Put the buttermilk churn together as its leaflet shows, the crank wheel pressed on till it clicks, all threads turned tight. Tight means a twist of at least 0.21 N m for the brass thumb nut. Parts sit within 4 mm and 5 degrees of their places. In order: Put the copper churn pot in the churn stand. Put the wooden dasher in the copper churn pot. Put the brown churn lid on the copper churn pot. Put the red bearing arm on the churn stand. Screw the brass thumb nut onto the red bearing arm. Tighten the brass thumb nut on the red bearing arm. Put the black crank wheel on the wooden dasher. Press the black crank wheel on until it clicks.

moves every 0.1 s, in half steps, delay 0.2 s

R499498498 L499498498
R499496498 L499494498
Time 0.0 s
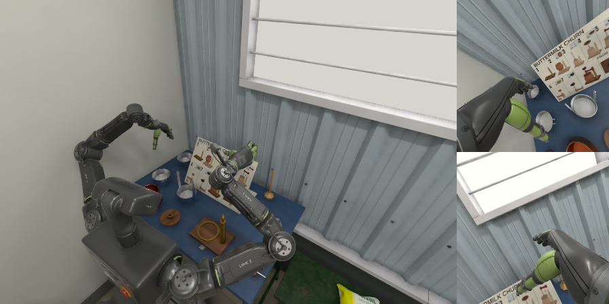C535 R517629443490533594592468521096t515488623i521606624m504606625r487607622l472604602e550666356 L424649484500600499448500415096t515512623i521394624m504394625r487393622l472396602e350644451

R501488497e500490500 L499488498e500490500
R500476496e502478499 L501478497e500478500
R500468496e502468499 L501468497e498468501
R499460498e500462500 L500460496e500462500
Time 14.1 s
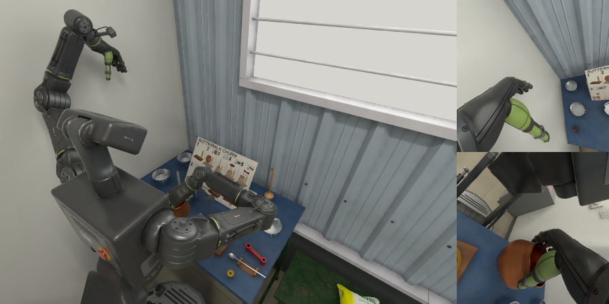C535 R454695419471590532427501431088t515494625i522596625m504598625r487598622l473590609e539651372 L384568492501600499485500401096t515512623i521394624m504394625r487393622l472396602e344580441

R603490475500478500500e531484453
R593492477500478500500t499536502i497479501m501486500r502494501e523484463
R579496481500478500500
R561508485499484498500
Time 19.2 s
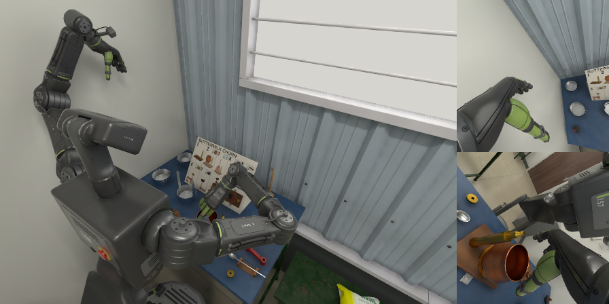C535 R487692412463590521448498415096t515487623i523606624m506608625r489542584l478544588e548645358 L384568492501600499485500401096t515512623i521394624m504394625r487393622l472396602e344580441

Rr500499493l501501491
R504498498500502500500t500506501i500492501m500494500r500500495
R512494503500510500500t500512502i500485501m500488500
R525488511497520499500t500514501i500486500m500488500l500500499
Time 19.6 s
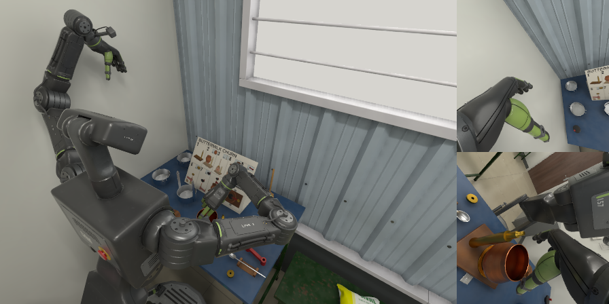C535 R487692412463590521447498415096t515488623i523603625m506605625r490540568l479539560e548645358 L384568492501600499485500401096t515512623i521394624m504394625r487393622l472396602e344580441

R541480518495530498500t500511501i500489500m500488500
R554474526495540498500i500488500m500488500
R566468533493552499500i500487500m500488500
R575464538492558497500t500502498i500488500m500488500e514472474
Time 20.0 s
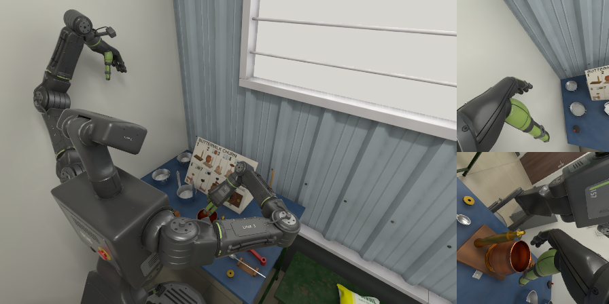C535 R495689416469592526430496429068t515504626i523585625m506589625r490540567l479539560e550643354 L384568492501600499485500401096t515512623i521394624m504394625r487393622l472396602e344580441

R577464539492560497500t500507499i500488500m500488500
R578462541490562498500t500509500i500495500m500488500
R578462541490562498500t500511500i500495500m500495500
R576462542492560497500t500511500m500495500
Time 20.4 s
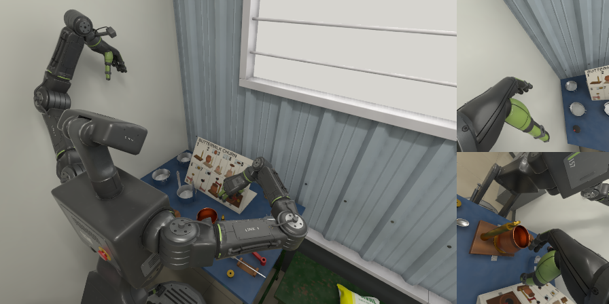C535 R513681426484594530406494467047t515510625i523571625m506573626r490540567l479539560e552638349 L384568492501600499485500401096t515512623i521394624m504394625r487393622l472396602e344580441

R576464542492560497500t500511500
R576466542492562497500t500504499i500497499m500497499r500501499e503470503
R571468544492562497500t501517496i499491498m500491497r500501498l500500498
R567474544492562497500t500506499i500498500m500497499r500500499l501500500
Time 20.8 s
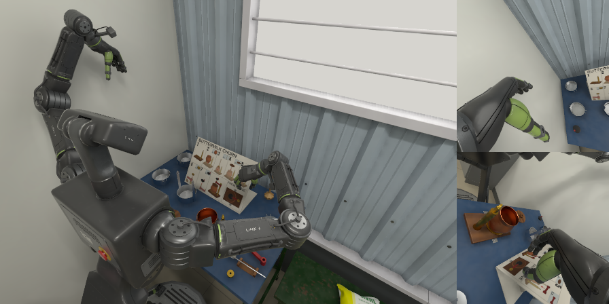C535 R530674436499596527401495513031t515522625i523568625m506568625r490540566l479539560e553633348 L384568492501600499485500401096t515512623i521394624m504394625r487393622l472396602e344580441

R558482544491560500500t501517496i500494499m500493498r500500498l500500499
R551488545492560502500t499495502i501506501m500505502r500500501l500500501
R545492545495560504500
R542496544498562505500e497484517
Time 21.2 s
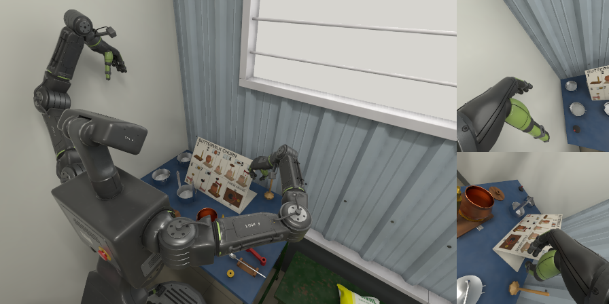C535 R544670445509598518418498557013t516535622i523563624m506562624r490540565l479539559e552629352 L384568492501600500485500401096t515512623i521394624m504394625r487393622l472396602e344580441

R540500543499562507500
R537504542498560510500m500501500
R533508544498560510500
R532510545497562508500
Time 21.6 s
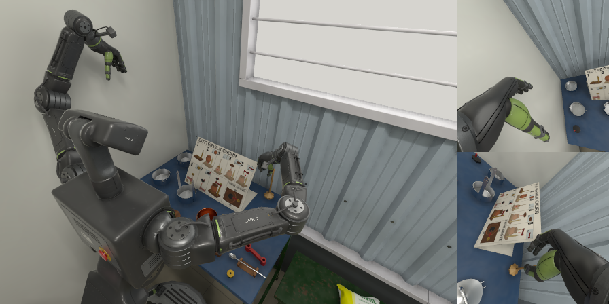C535 R554670455510599511452495588028t515526624i524569625m506568625r490540566l479539559e551627356 L384568492501600500485500401096t515512623i521394624m504394625r487393622l472396602e344580441

R530510546497562508500
R527510545497560508500
R527512545499560507500e475486551
R527512545499562507500e469488556
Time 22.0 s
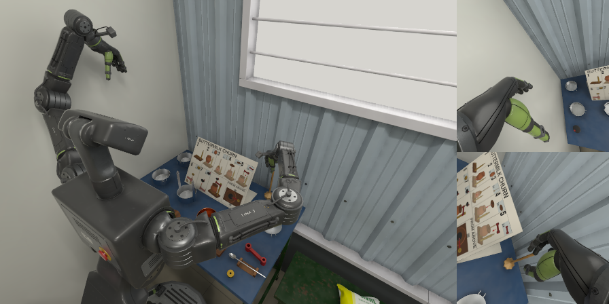C535 R561672465507600504497496600028t514525624i524569625m506568625r490540566l479539559e548625364 L384568492501600500485500401096t515512623i521394624m504394625r487393622l472396602e344580441

R527512540498560510500e462490566
R524514537497556508500e455502565
R518516529498544505500e458510557
R510522517497530503500e464514545
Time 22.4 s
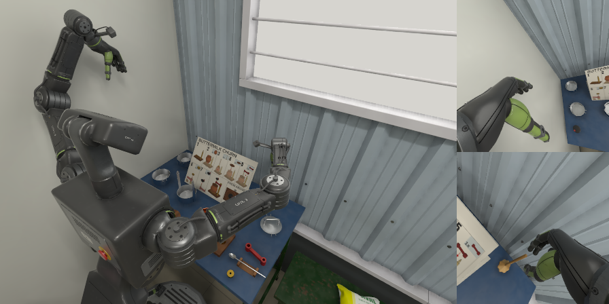C535 R567675475501600501541499591028t514525624i524569625m506568625r490540566l479539559e540623377 L384568492501600499485500401096t515512623i521394624m504394625r487393622l472396602e344580441

R508526507498514501500e476514529
R503526501500504500500
R501514497
hold
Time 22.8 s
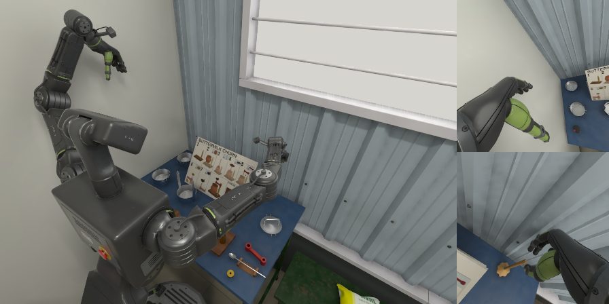C535 R569680478499600500553500585028t514525624i524569625m506568625r490540566l479539559e535625383 L384568492501600499485500401096t515512623i521394624m504394625r487393622l472396602e344580441

hold
hold
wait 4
R497508493t501506500i500496500m500495500
R494520492499500498500
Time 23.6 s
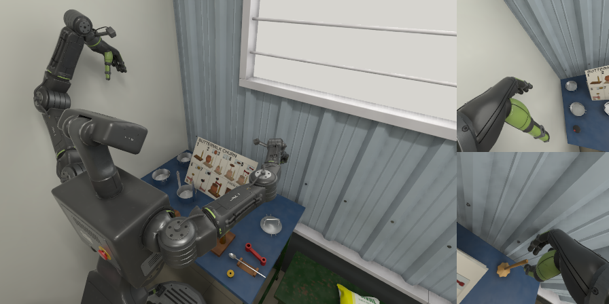C535 R569681478499600500553500585028t514525624i524569625m506568625r490540566l479539559e535626383 L384568492501600499485500401096t515512623i521394624m504394625r487393622l472396602e344580441

R496530491t500505500i500495500m500495500
R497530495t500504500i500495500m500495500
R499526494t500504500i500495500m500495500
R500520496t500504500i500495500m500495500
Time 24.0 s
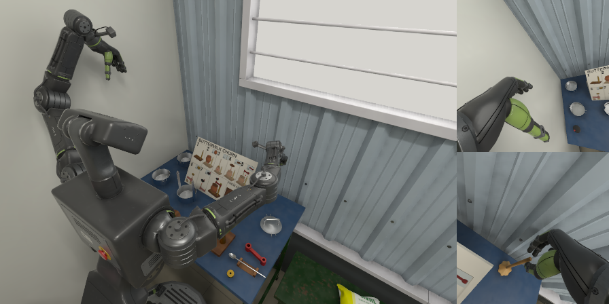C535 R568686477500600499553500585017t515531624i524564625m506563625r490540566l479539559e536628383 L384568492501600499485500401096t515512623i521394624m504394625r487393622l472396602e344580441

Rt500505500i500495500m500494500
R498500496t500505500i500495500m500494500
Rt500505500i500495500m500494500
Rt499500500i500495500m500499500
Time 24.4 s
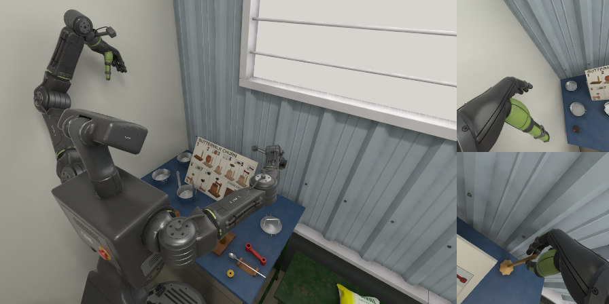C535 R568690477500600500553500585005t515536625i524558625m506556626r490540566l479539559e536630383 L384568492501600499485500401096t515512623i521394624m504394625r487393622l472396602e344580441

Rt500503499i499499500m500498499
Rt500508497i499498499m500497498r500500498l500500498
Rt501510497m500496498r500500497l501500497
Rt501508498i499496498r500500497
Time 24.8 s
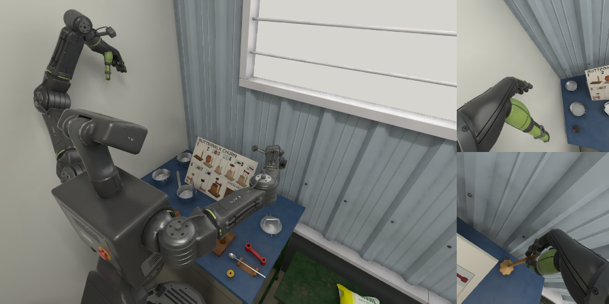C535 R568690477500600500553500585002t515537625i524555626m506554626r490540566l479539559e536630383 L384568492501600499485500401096t515512623i521394624m504394625r487393622l472396602e344580441

Rr500500497l501501497
Rr500500497
Rr500500497l500500498
Rl500501498
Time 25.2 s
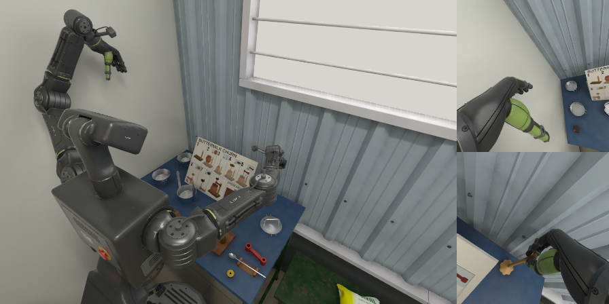C535 R568690477500600500553500585001t515539625i524555625m507554626r490540562l479540556e536630383 L384568492501600499485500401096t515512623i521394624m504394625r487393622l472396602e344580441

R500496496
R500482496r500501499
R500466496
R496456486502496499500
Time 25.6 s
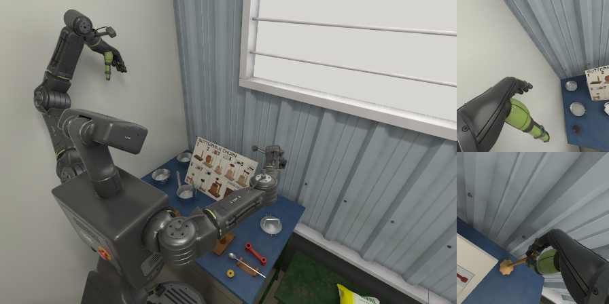C535 R568689477500600499553500585001t515539625i524555625m507554626r490540560l479541553e536629382 L384568492501600499485500401096t515512623i521394624m504394625r487393622l472396602e344580441

R492454473500492500500r499501499
R488458455500484500500e537470446
R481462439500474500500e545472426
R477462420500466500500m499495498r500501499e548478414
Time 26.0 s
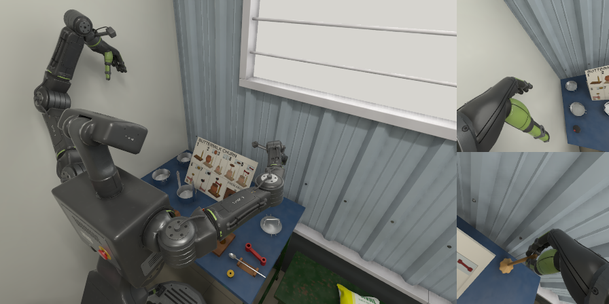C535 R566680472501600500547500588001t515539625i524555625m507554626r490541559l479541553e542624375 L384568492501600499485499401096t515512623i521394624m504394625r487393622l472396602e344580441

R473458413501464502500l500500499
R470458410501462502500t501508497r500501499
R464458411500462500500m500497499
R456458414498462501500
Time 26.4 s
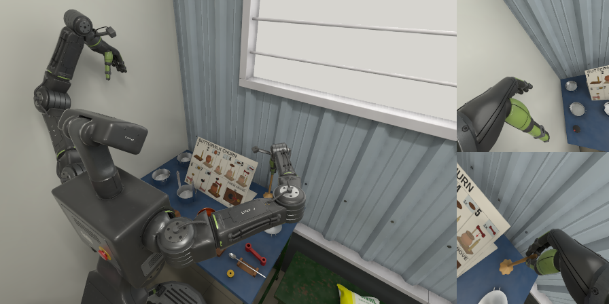C535 R561672455501600501523499597000t515539624i524555625m506552625r490542558l478541552e552620354 L384568492501600499485500401096t515512623i521394624m504394625r487393622l472396602e344580441

R448460420498462501500i499494498m500499499e511488429
R440464431501462502500
R436468442499462503500
R432470452498462501500
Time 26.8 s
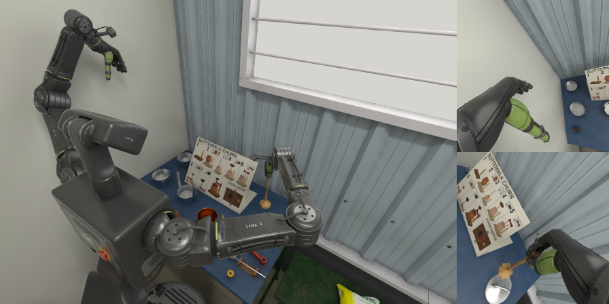C535 R550664438501600501495499600000t515540624i524556626m506551625r490543558l478541552e555618337 L384568492501600499485500401096t515512623i521394624m504394625r487393622l472396602e344580441

R429474460498462501500
R421476466500462500500
R411476468501462502500
R406476468499462503500e499490503
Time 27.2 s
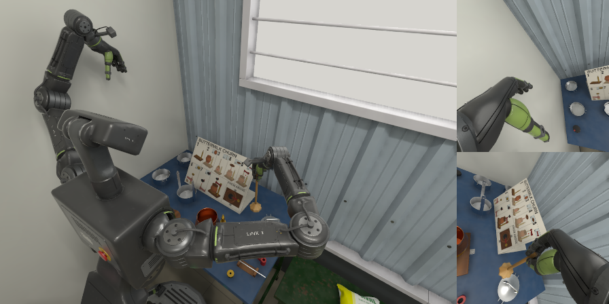C535 R534658429501600501468500595000t515540624i525556626m506551624r490543558l478541552e555618332 L384568492501600499485500401096t515512623i521394624m504394625r487393622l472396602e345580441

R405478471498464501500e499486512
R405478471500464500500e498488519
R405478471500462500500
R405476471501462502500t500505499i499496499
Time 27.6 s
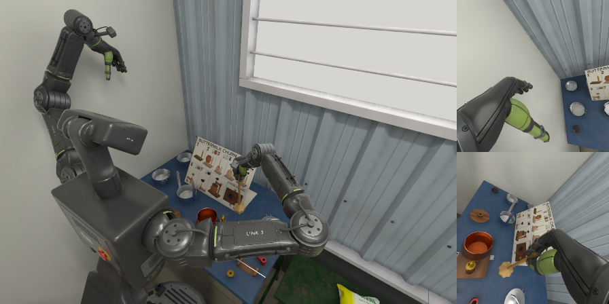C535 R514654422501600501443500582000t515540624i525556626m506551624r490543558l478541552e555616333 L384568492501600500485500401096t515512623i521394624m504394625r487393622l472396602e344580441

R406476473499464503500
R411478473498466501500m500498499
R418482474500468500500t501507498i498495498
R440492479501476502500e495490527
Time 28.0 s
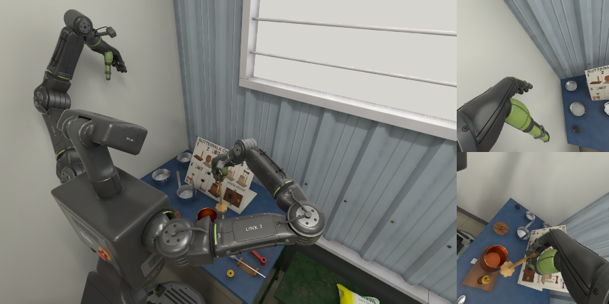C535 R494649417500600500423500563000t515540624i525556626m506551624r490543558l478541552e554613340 L384568492501600499485500401096t515512623i521394624m504394625r487393622l472396602e344580441

R463504486501486502500
R483516492500494500500
R496522495
R500514496t500504499i499495499m500499500
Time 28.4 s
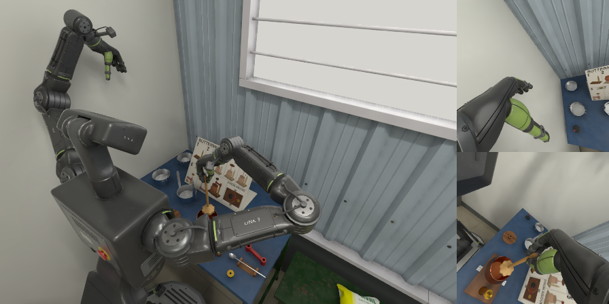C535 R484650414500600501415500553000t515540624i524556626m506551624r490543558l478541552e553612345 L384568492501600499485500401096t515512623i521394624m504394625r487393622l472396602e344580441

R500504496501500502500r500499501l501500501
hold
hold
hold
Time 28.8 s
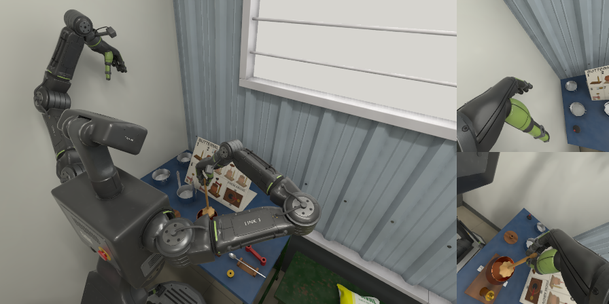C535 R484652414500600501415499553000t515540624i524556626m506551625r490542559l479541553e553614344 L384568492501600499485500401096t515512623i521394624m504394625r487393622l472396602e344580441

hold
R502498499
hold
R502498499
